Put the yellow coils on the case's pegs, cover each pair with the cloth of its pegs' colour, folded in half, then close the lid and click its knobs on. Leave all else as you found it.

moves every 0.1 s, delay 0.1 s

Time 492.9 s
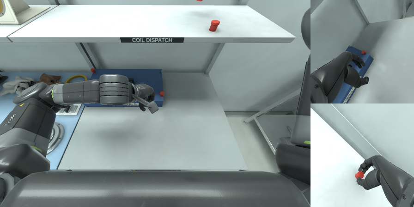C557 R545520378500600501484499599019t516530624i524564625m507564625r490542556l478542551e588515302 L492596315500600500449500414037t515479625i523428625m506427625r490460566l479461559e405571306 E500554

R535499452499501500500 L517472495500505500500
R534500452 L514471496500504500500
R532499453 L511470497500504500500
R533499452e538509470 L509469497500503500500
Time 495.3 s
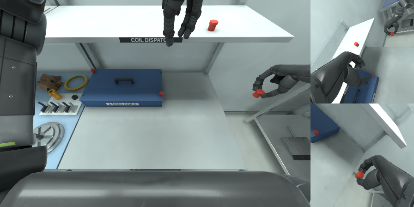C557 R595578313500600500491500600019t516530624i524564625m507564625r490542556l478542551e635551223 L513524317500600500429500429037t515479625i523428625m506427625r490460566l479461559e429517312 E500554

R483553506500498500500 L517481516e513479492
R481554507500498500500 L520488521500502499500e517486495
R479551509500498500500 L521494523
R472542517500497500500 L521499524500502500500
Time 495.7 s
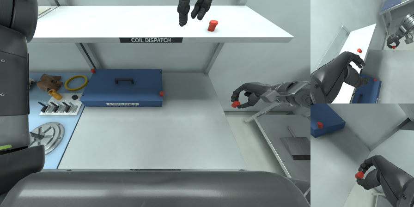C557 R589599315500600500489500599019t516530624i524564625m507564625r490542556l478542551e635550226 L521519324500600500427500431037t515479625i523428625m506427625r490460566l479461559e435510310 E500554

R465530526500497500500 L521499523501502500500
R459517533501497500500 L521500524
R457508537501497500500 L520500524500501499500
R457502538501497500500 L520500523500502499500
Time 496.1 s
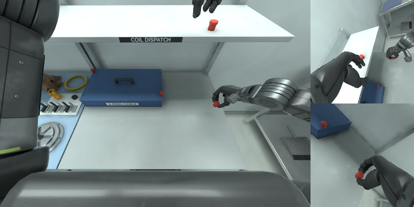C557 R574608327500600500484500599019t516530624i524564625m507564625r490542556l478542551e635550249 L530519333500600500426500433037t515479625i523428625m506427625r490460566l479461559e444511310 E500554

R457501539500497499500e482497565 L521500522e524495496
R456501539500497500500 L522500522501502500500e523489492
R457500538501497500500 L521499521e522485488
R458501537501497500500 L520501521500502500500e526488488
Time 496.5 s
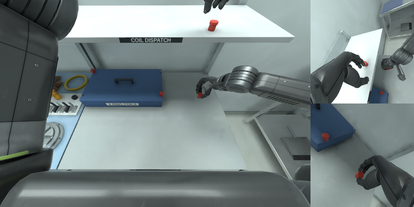C557 R558610343500600499480500598019t516530624i524564625m507564625r490542556l478542551e627549274 L539520342499600500424499435037t515479625i523428625m506427625r490460566l479461559e454508307 E500554

R458501537501497500500 L520503520500502499500e527491489
R464500532501497500500 L516506516e521496492
R471500525 L511508511e514498495
R483499513 L505506505501500500500e507500497
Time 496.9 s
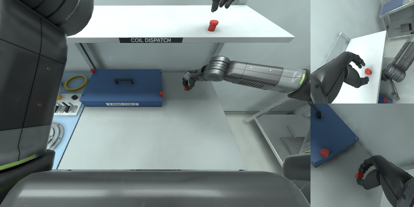C557 R543610356500600500476500597019t516530624i524564625m507564625r490542556l478542551e615550290 L546522349500600499423499436037t515479625i523428625m506427625r490460566l479461559e462505303 E500554

R493498504
R499498499500500500500 L499499498
hold
hold
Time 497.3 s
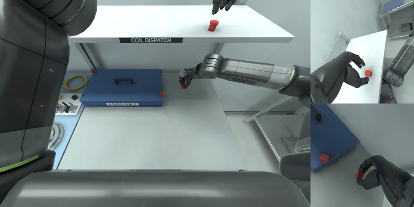C557 R542610357500600500476500597019t516530624i524564625m507564625r490542556l478542551e614550292 L547523349500600500423500436037t515479625i523428625m506427625r490460566l479461559e463505303 E500554

hold
R499499499
hold
R498499499 L497498498
hold
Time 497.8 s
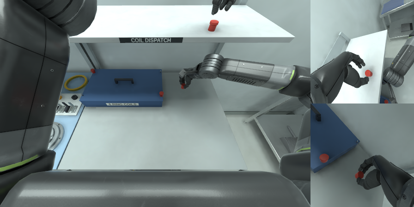C557 R542610357500600500476500597019t516530624i524564625m507564625r490542556l478542551e614550292 L547523350500600500423500436037t515479625i523428625m506427625r490460566l479461559e463505303 E500554

hold
hold
R494499503 L499503499
R490499507500499500500 L499506499e498500500
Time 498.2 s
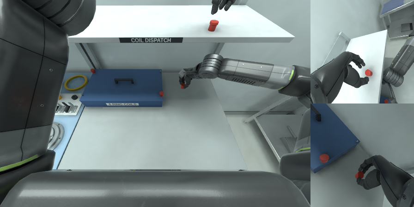C557 R542610357500600500476500597019t516530624i524564625m507564625r490542556l478542551e614550292 L546523350500600500423500436037t515479625i523428625m506427625r490460566l479461559e462505303 E500554

R491499506
L498501499
hold
hold
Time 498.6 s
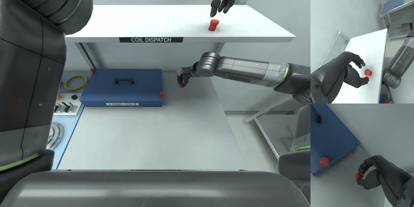C557 R539610359500600500475500597019t516530624i524564625m507564625r490542556l478542551e612550294 L547524349500600500423500436037t515479625i523428625m506427625r490460566l479461559e462505303 E500554

R499499499
hold
hold
R498499500
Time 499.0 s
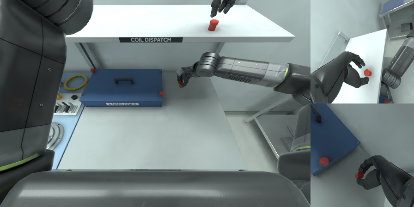C557 R539610360500600500475500597019t516530624i524564625m507564625r490542556l478542551e612550294 L547524349500600500423500436037t515479625i523428625m506427625r490460566l479461559e462505303 E500554

hold
hold
hold
R499499499e501505499
Re501514498
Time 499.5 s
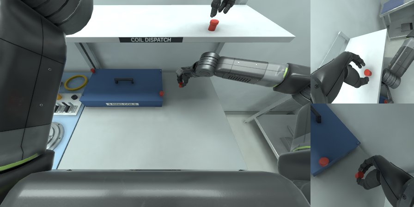C557 R539610360500600500475500597019t516530624i524564625m507564625r490542556l478542551e611550294 L547524349500600500423500436037t515479625i523428625m506427625r490460566l479461559e462505303 E500554

Re500521498
Re500525497
Re501525496
Re499523497
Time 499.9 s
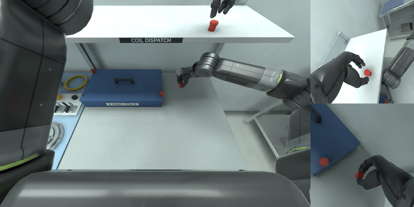C557 R539611360500600500475500597019t516530624i524564625m507564625r490542556l478542551e612559293 L547525350500600500423500436037t515479625i523428625m506427625r490460566l479461559e461505303 E500554

hold
hold
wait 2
L498501499
L499503500
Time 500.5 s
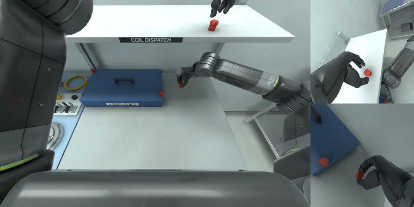C557 R539610360500600500475500597019t516530624i524564625m507564625r490542556l478542551e611563293 L547524350500600500423500436037t515479625i523428625m506427625r490460566l479461559e461505303 E500554

L498507500
L499510500
L498511499
L499511499
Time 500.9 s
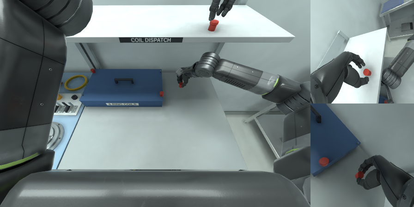C557 R539610360500600500475500597019t516530624i524564625m507564625r490542556l478542551e611563293 L547528350500600500423500436037t515479625i523428625m506427625r490460566l479461559e460506305 E500554

L499508499
L499505500
L498502499
hold
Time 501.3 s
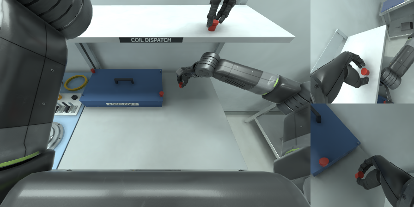C557 R539610360500600500475500597019t516530624i524564625m507564625r490542556l478542551e611563293 L547531350500600500423500436037t515479625i523428625m506427625r490460566l479461559e459508306 E500554

hold
hold
Lt500496500i500502500m500503500
Lt500490500i500508500m500508500
Li500509500m500509500
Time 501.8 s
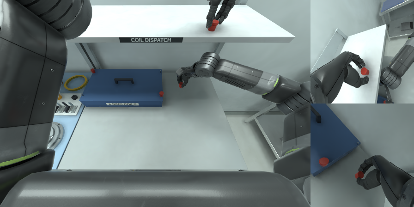C557 R539610360500600500475500597019t516530624i524564625m507564625r490542556l478542551e611563293 L546531350500600500423500436030t515475625i523430625m506430625r490460566l479461559e459508306 E500554

Lt500494498i500502499m500502499r500500499
Lt500498500i500501500m500502500r499500500
Lt500499500
Lt500496500i500504500m500504500
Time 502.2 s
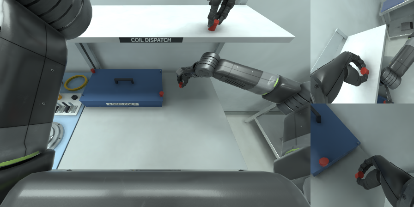C557 R539610360500600500475500597019t516530624i524564625m507564625r490542556l478542551e611563293 L547531350500600500423500436022t515471625i524434625m506435625r490460566l479461559e459508306 E500554

Lt501491497i500505499m500505498r500500497l500500497
Ll501500497
Lt500490497i499505499m500505498
Lt500491498r500500497l501499498
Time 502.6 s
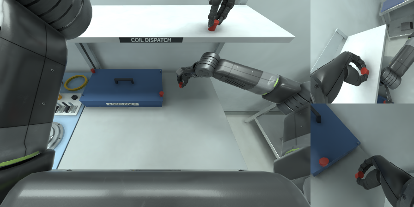C557 R539610360500600500475500597019t516530624i524564625m507564625r490542556l478542551e611563293 L547531350500600500423500436019t515470624i524435625m506436625r490460563l479461557e459508306 E500554

Ll501499498
Lr500500497l500500498
Lr500499497l500500498
hold
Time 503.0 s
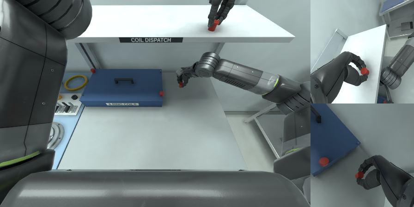C557 R539610360500600500475500597019t516530624i524564625m507564625r490542556l478542551e611563293 L547531350500600500423500436019t515470624i524436625m506436625r490460560l479460554e459508306 E500554

Lr500499497l500499498
hold
hold
L499496499r500499499l500499499
L499493499
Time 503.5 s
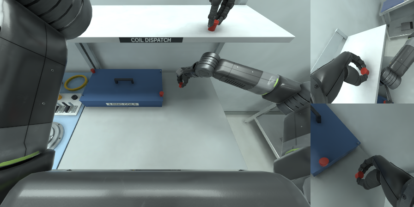C557 R539610360500600500475500597019t516530624i524564625m507564625r490542556l478542551e611563293 L547531350500600500423500436019t515470624i524436626m506436625r490459557l478459552e459508306 E500554

R498499501 L498486497
R496499503 L494481493r500499499
R494498506 L483476482500499500500e484483492
R492498507 L471477471500497500500e465477490
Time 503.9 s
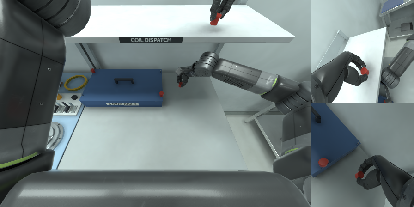C557 R538611361500600500475500597019t516530624i524564625m507564625r490542556l478542551e610563294 L544525348500600500423500436019t515470624i524435626m506436625r490458556l478458551e457504304 E500554

R492498508 L462484461500496500500e452478490
R491499508 L458493457500496500500e448484491
R492499509 L458499456500497500500e449489489
R493499509 L459500457500497500500e452491487
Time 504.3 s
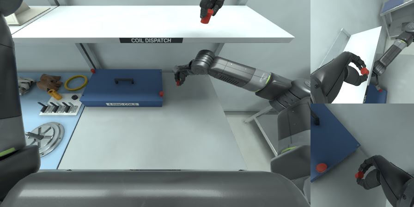C557 R535611365500600500475500597019t516530624i524564625m507564625r490542556l478542551e607563297 L529521333500600501427501432019t515470624i524436626m506436625r490458556l478458551e438497300 E500554

R493499509 L460503457499496500500e454494485
R493498509501500500500 L461509459499496500500e457496486
R492499509 L466525468499496500500e462503490
R492499509 L472539478499496501500
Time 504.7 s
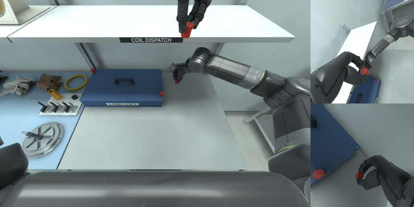C557 R533611369500600500475500597019t516530624i524564625m507564625r490542556l478542551e604563300 L515526318501600501430501428019t515470624i524436626m506436625r490458556l478458551e420496295 E500554

R492500509 L479551488499496501500
R492499509 L485554493500496500500
R493499509 L487556495500496500500
R492499509 L486556494500496500500e488515505
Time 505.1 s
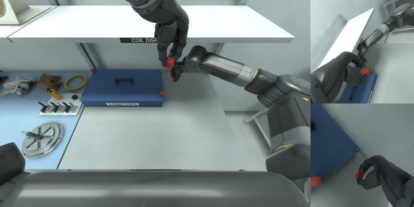C557 R530611373500600500475500597019t516530624i524564625m507564625r490542556l478542551e600563302 L508547314500600500434500424019t515470624i524436626m506436625r490458556l478458551e412502296 E500554

R493499509 L485555494500495500500e489515505
R492498508 L484554496500495500500e491516506
R493498508 L482555498500495500500e492520509
R492498509 L482554499500494500500
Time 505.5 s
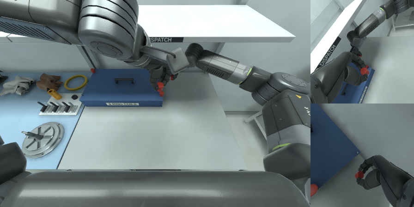C557 R527610377500600500475500597019t516530624i524564625m507564625r490542556l478542551e597563305 L502569313500600500440500420019t515470624i524436626m506436625r490458556l478458551e408508299 E500554

R492499509 L481554499500494500500
R493500509 L481554500500494500500
R493499508 L481554500500494500500e493533512
R493499509 L480552501500493500500e493534510
